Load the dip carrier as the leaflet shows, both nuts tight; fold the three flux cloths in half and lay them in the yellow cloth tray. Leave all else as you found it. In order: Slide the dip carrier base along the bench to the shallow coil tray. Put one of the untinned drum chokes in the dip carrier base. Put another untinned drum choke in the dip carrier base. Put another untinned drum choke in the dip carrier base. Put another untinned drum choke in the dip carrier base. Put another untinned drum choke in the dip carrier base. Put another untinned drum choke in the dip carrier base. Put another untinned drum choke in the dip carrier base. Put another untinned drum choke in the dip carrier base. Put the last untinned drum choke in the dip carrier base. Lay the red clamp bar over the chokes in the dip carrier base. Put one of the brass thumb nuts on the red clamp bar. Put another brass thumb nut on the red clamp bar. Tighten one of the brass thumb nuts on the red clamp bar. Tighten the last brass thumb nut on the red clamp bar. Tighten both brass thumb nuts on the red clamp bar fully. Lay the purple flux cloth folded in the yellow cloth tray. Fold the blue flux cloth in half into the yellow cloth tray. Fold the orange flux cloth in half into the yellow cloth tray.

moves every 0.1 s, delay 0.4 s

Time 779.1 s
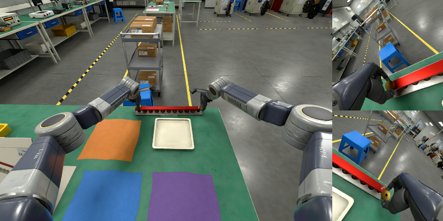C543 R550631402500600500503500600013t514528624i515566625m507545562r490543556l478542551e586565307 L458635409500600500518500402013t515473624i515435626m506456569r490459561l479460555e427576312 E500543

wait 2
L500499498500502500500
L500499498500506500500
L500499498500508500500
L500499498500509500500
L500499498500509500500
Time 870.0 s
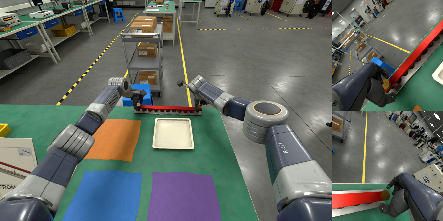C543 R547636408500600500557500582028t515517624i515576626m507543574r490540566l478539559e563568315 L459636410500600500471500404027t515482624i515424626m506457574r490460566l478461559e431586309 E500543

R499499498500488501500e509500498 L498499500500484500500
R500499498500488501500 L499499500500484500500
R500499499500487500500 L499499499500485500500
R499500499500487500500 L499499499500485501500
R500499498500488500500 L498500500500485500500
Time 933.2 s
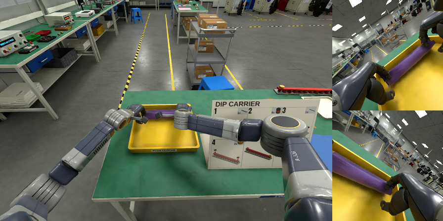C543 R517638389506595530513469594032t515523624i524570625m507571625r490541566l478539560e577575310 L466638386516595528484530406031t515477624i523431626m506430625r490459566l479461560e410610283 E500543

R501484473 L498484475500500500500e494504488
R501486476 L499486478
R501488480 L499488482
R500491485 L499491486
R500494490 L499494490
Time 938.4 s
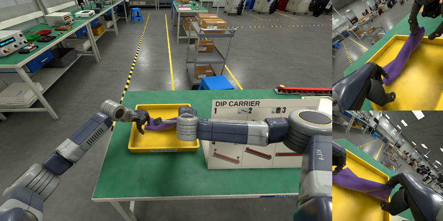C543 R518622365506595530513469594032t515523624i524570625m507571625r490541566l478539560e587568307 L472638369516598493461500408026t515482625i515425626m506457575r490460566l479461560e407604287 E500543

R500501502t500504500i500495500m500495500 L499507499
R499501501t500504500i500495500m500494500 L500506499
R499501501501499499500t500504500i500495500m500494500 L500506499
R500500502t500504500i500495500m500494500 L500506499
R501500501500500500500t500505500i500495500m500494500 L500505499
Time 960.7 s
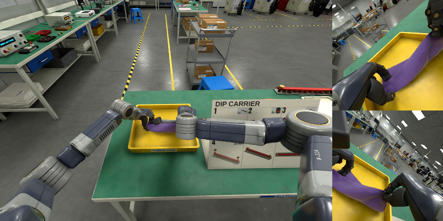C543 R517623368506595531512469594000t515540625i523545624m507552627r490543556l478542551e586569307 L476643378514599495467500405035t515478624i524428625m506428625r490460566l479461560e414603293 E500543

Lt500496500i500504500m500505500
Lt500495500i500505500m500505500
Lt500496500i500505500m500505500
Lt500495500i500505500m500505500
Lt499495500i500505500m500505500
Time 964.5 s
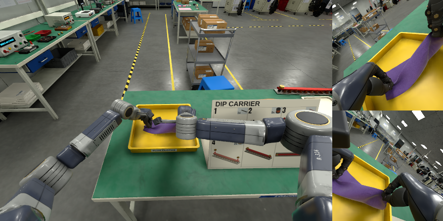C543 R517623368506595531512469594000t515540625i523545624m507552627r490543556l478542551e586569307 L476643378515599495468500405000t514458625i522455624m506449627r490457556l478458551e413603293 E500543

L495486496501503498500
L496486495502502498500
L497486493505500497500
L497487491507498496500
L497488489508497497500
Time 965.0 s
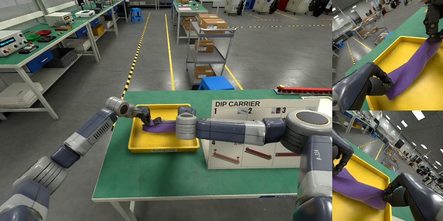C543 R517623368506595531512469594000t515540625i523545624m507552627r490543556l478542551e586569307 L474638378518598496464503407000t514458625i522455624m506449627r490457556l478458551e410602292 E500543

L497488489508497497500
L498488490507498497500
L498488490507498497500
L498490491507498497500
L498491493506498498500
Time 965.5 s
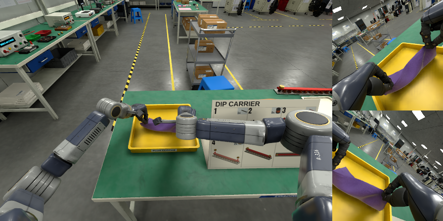C543 R517623368506595531512469594000t515540625i523545624m507552627r490543556l478542551e586569307 L472631374523597506465514407000t514458625i522455624m506449627r490457556l478458551e407606285 E500543

L498493494504498499500
L499495495503499499500
hold
hold
hold
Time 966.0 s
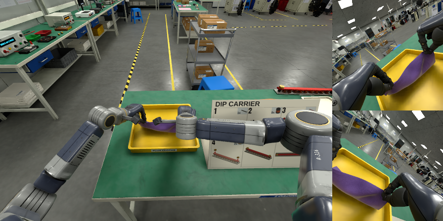C543 R517623368506595531512469594000t515540625i523545624m507552627r490543556l478542551e586569307 L471625370527594520470528409000t514458625i522455624m506449627r490457556l478458551e406612277 E500543

hold
hold
hold
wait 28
R501497501 L500497501
R501494504 L500493503
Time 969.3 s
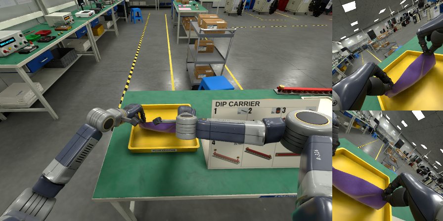C543 R517623368506595531512469594000t515540625i523544624m507552627r490543556l478542551e586569307 L470624369528593522472530409000t514458625i522455624m506449627r490457556l478458551e406613275 E500543

R500491507e499491502 L501490505
R500488509 L500487507
R501485512 L499484509e496486515
R500483514 L500481511
R500482515 L500481513
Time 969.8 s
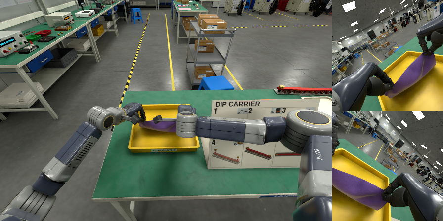C543 R518622369506595530513469594000t515540625i523544624m507552627r490543556l478542551e586568307 L470622371528593522471530409000t514458625i522455624m506449627r490457556l478458551e406612276 E500543

R500482515 L500483514
R501484517 L499485516
R501488519 L500487518
R500488520e492494504 L500488519
R499488519e492492504 L500488519
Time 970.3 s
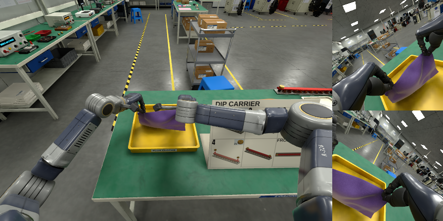C543 R518614377506595530513469594000t515540625i523544624m507552627r490543556l478542551e585563308 L470613377528593522471530409000t514458625i522455624m506449627r490457556l478458551e404605283 E500543

R500488519e492493504 L500489518
R500489519 L499490519
R500491521 L499492520
R500495522 L500496520
R500498521 L500497521e509487513
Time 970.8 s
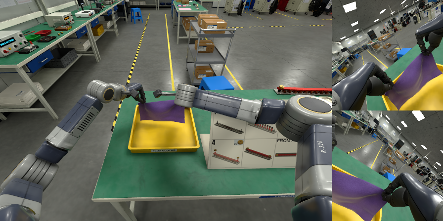C543 R518607388506595530512469594000t515540625i523544624m507552627r490543556l478542551e582560310 L470607388528593522471530409000t514458625i522455624m506449627r490457556l478458551e406597292 E500543

R500498521 L500498522e510486513
R500497522 L500498522
R500497522 L500497520
R500498519 L500497518
R500498515 L500498515
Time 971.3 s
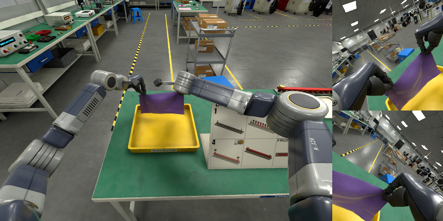C543 R518604400506595530512469594000t515540625i523544624m507552627r490543556l478542551e576559312 L470604400528593522471530409000t514458625i522455624m506449627r490457556l478458551e410591299 E500543

R500498510 L500499510
R500498507 L500498506
L500498503
R501499500
hold
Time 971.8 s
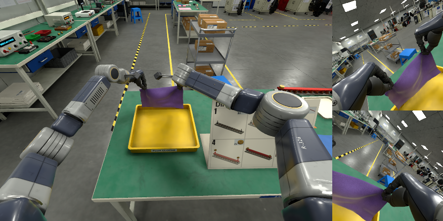C543 R517603411506595530513469594000t515540625i523544624m507552627r490543556l478542551e569560314 L470603410528593522471530409000t514458625i522455624m506449627r490457556l478458551e417585305 E500543

hold
hold
hold
R500499498
Re498497501
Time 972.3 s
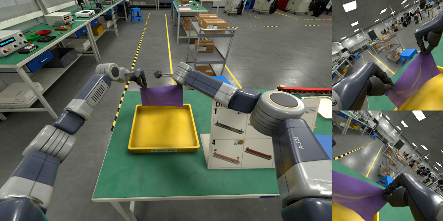C543 R517603413506595531512469594000t515541625i523544624m507552627r490543556l478542551e567560315 L469603412528593522472530409000t514458625i522455624m506449627r490457556l478458551e418584307 E500543

R500499498
hold
hold
hold
hold
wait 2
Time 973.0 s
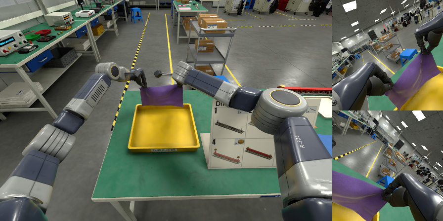C543 R517602412506595531512469594000t515541625i523544624m507552627r490543556l478542551e567558315 L469602412528593522472530409000t514458625i522455624m506449627r490457556l478458551e418583307 E500543

hold
hold
hold
hold
hold
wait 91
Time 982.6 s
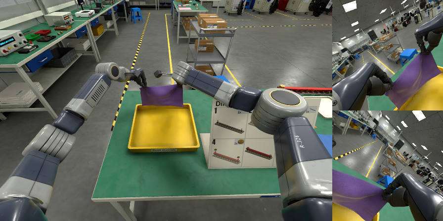C543 R517602412506595531512469594000t515541625i523544624m507552627r490543556l478542551e567558315 L469602412528593522472530409000t514458625i522455624m506449627r490457556l478458551e418583307 E500543

hold
hold
hold
hold
hold
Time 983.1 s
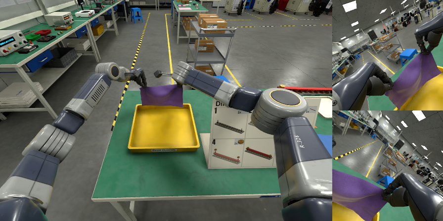C543 R517602412506595531512469594000t515541625i523544624m507552627r490543556l478542551e567558315 L469602412528593522472530409000t514458625i522455624m506449627r490457556l478458551e418583307 E500543

hold
hold
hold
hold
hold
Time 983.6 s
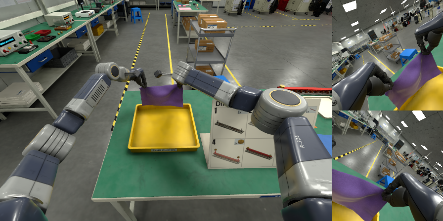C543 R517602412506595531512469594000t515541625i523544624m507552627r490543556l478542551e567558315 L469602412528593522472530409000t514458625i522455624m506449627r490457556l478458551e418583307 E500543

hold
hold
hold
hold
hold
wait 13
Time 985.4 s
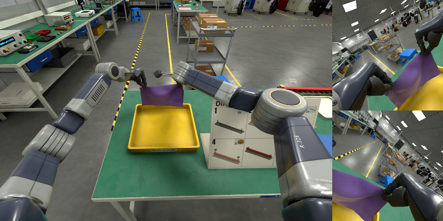C543 R517602412506595531512469594000t515541625i523544624m507552627r490543556l478542551e567558315 L469602412528593522472530409000t514458625i522455624m506449627r490457556l478458551e418583307 E500543

hold
hold
hold
hold
hold
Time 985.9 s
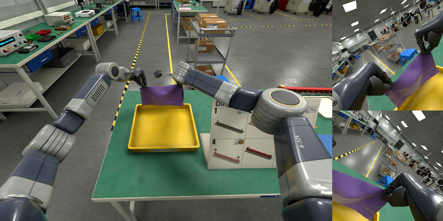C543 R517602412506595531512469594000t515541625i523544624m507552627r490543556l478542551e567558315 L469602412528593522472530409000t514458625i522455624m506449627r490457556l478458551e418583307 E500543

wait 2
R500501512 L500497509
R499503525500501501500 L499495519
R498507529 L499500521
R499510527 L499507519
R499512517 L500511512
R500513506 L501513505
R501512498 L501513499
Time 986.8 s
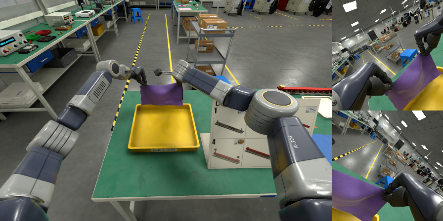C543 R517603418506595530513469594000t515541625i523544624m507552627r490543556l478542551e561560316 L469601416528593522471530409000t514458625i522455624m506449627r490457556l478458551e422580310 E500543

R501512493 L500512493
R501509488 L500509487e488510493
R500505483 L500506483
R501503478 L501504479
R501503476e524498497 L501504476
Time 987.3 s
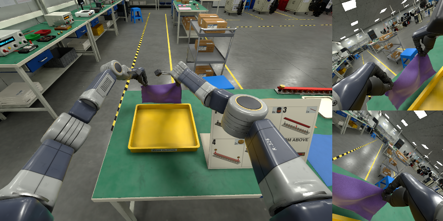C543 R516610426506595530514469594000t515541625i523544624m507552627r490543556l478542551e549564316 L469608422528593522471530409000t514458625i522455624m506449627r490457556l478458551e430578312 E500543

R501503476 L501503476
R501504478 L501504478
R501506479 L501507479
R501508480 L501509479
R501510480 L501510480
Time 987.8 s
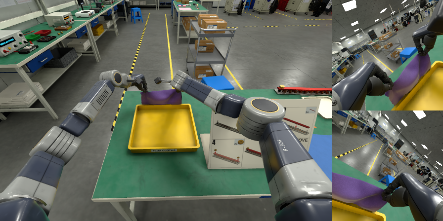C543 R516614418506595531513469594000t515541625i523544624m507552627r490543556l478542551e561565316 L469612414528593523472531409000t514458625i522455624m506449627r490457556l478458551e420586306 E500543

R501511480 L501511481
R501512482e508503497 L500512481
R500512482 L500513482
R500513482 L501514483
R500514483 L501515483
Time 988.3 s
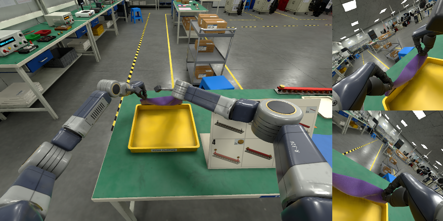C543 R517618406506595531514469594000t515541625i523544624m507552627r490543556l478542551e570566314 L469616403528593523472531409000t514458625i522455624m506449627r490457556l478458551e414595299 E500543

R501513484 L501514483
R501514483 L501514483e496510488
R501514483 L500514483
R501513483 L500514484
R500513483e502506498 L501514483
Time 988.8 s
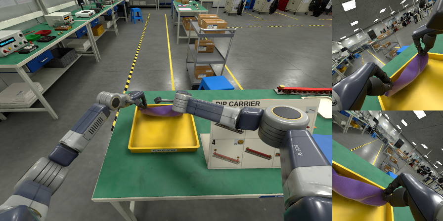C543 R517626397506595531514469594000t515541625i523544624m507552627r490543556l478542551e575570312 L469625393528593523472531409000t514458625i522455624m506449627r490457556l478458551e411603291 E500543

R500513484e502505498 L501513483
R500512484e503506497 L501513484
R501511484 L500513485
R501510486 L501511485
R500510487 L500510486
